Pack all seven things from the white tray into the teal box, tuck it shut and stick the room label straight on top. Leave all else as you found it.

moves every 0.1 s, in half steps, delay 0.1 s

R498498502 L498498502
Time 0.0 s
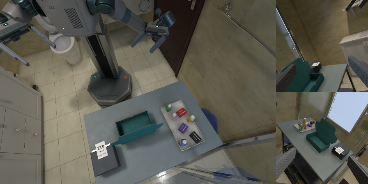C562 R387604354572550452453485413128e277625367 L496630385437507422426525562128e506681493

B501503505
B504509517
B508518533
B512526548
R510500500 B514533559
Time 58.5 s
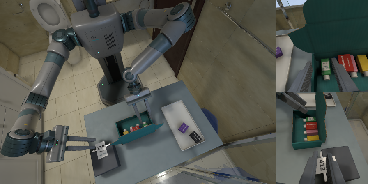C562 R439660268567574506508500400020e350656321 L504678300528570435408500460048e545593392

L680508493495478497500e584554551
L680516471495478497500e573570536
L679522456495480497500e557570523
L671522446495482497500
L646520448
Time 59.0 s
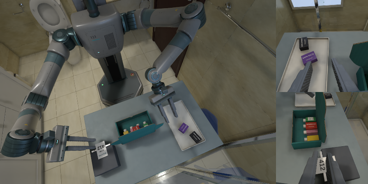C562 R439661268567574506508500400020e350656321 L539679298539568438415500447048e561602404

L616516456497492498500
L574510471
L537502485498498499500
hold
hold
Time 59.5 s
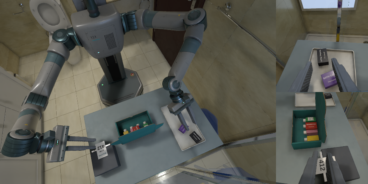C562 R439660268567574506508500400020e350656321 L561683290543567439418500442048e565609405

hold
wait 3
L496498502
hold
hold
hold
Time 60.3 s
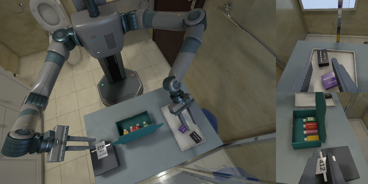C562 R439660268567574506508500400020e350656321 L561683290543567439418500442048e565609405

L499498502
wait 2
L511516484
L523536467e497550473
L536554452e495568465
L541560448e490568462
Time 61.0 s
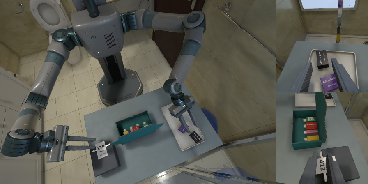C562 R439660268567574506508500400020e350656321 L563686287543567439418500442048e565611403

L539554451
L530544460
L517526475
hold
L504504498
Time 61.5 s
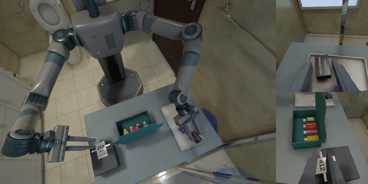C562 R439660268567574506508500400020e350656321 L569696278543567439418500442048e563621397

L502500501
hold
L501498503500500500483
hold
hold
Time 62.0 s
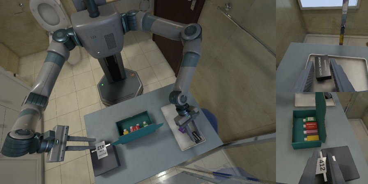C562 R439660268567574506508500400020e350656321 L570696278543567439418500442033e563622396

hold
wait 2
L498464503500500500497
L490430508
L457410534500502500500e502444521
L420416564500506500500e508434535
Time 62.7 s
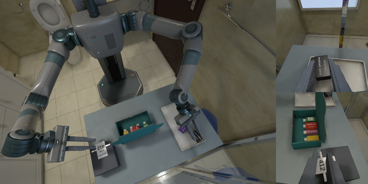C562 R439661268567574506508500400020e350656321 L569690278543567439418500442033e563620397

L387436592500508500500
L369454604500512500500
L353468603500514500500e501460523
L344476592500516500500e488464504
L332482566500516500500e462462474
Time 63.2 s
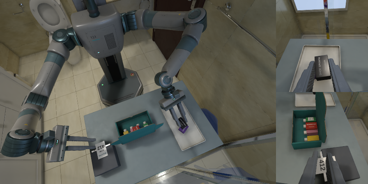C562 R439660268567574506508500400020e350656321 L546679295539566436415500448033e566609405

L323488538502516501500
L316494509502516501500
L315500486502516501500e404488407
L320504465500516500500e391496401
L322506452500514500500e381502401
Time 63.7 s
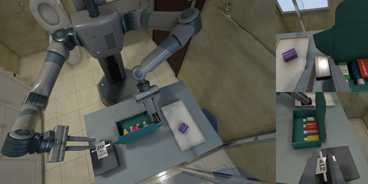C562 R439660268567574506508500400020e350656321 L511677300532566432409500458033e555603396

L328508439500514500500e375512404
L334510434500512500500e370518410
L358510438e383522424
L387508449e402522442
L430504468
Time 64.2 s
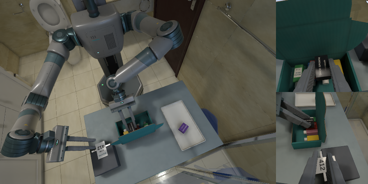C562 R439661268567574506508500400020e350656321 L478679287527567430406501465033e530604377

hold
L488498496
hold
hold
hold
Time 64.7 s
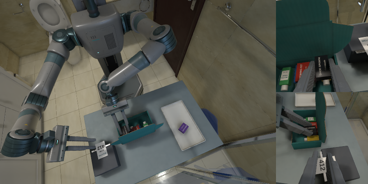C562 R439660268567574506508500400020e350656321 L471680284526567430406500465033e522605373

hold
hold
L505498503
hold
hold
hold
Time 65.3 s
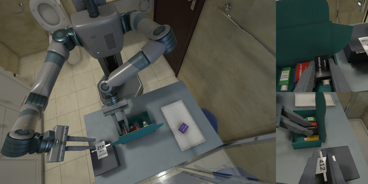C562 R439660268567574506508500400020e350656321 L471680284526566430406500465033e522605373

hold
L502520497
L502544490
L505558486
L505556486
L506538492
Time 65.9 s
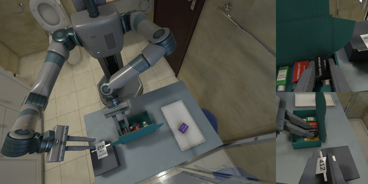C562 R439660268567574506508500400020e350656321 L472685283526567430406500465033e522609371

L502520497500502500509
L502504501
hold
hold
hold
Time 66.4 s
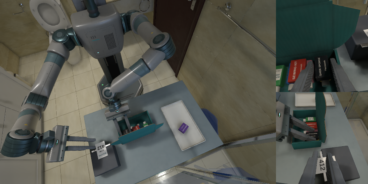C562 R439660268567574506508500400020e350656321 L472690281526567430406500466042e522613370

hold
L499470512e498478506
L503442524
L536428539500508500500
L577434553500518500507
L618452558502532501500e655470600
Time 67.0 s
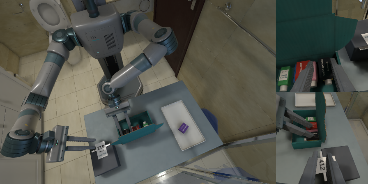C562 R438660268567574506508500400020e350656321 L474683285524566429405500468042e524608373

L639468560502546501500e679484628
L645480557502556501500e682500648
L645484554502560501500e668512658
L633490546502558501500e634512647
L622494538502552501500e595498626
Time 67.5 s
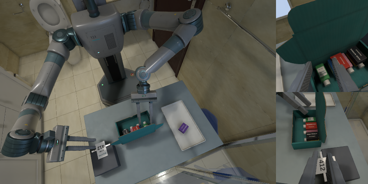C562 R439660268567574506508500400020e350656321 L502677295500568426400500501049e557604398

L609498529502546501500e560484600
L596498520500540500500e538482575
L586496513500536500500e533504554
L578498510498532499500e541542546
L575500508498530499500e550584540
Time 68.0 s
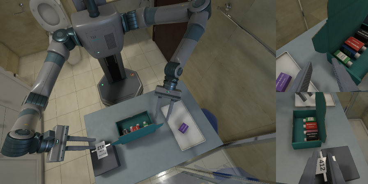C562 R439660268567574506508500400020e350656321 L523677300478569431405500530049e572603419

L579506509501532498500e554618535
L588506510501536498500e548636526
L595508510501540498500e536638515
L612512510500542500500e522630500
L631516508500542500500e504600483
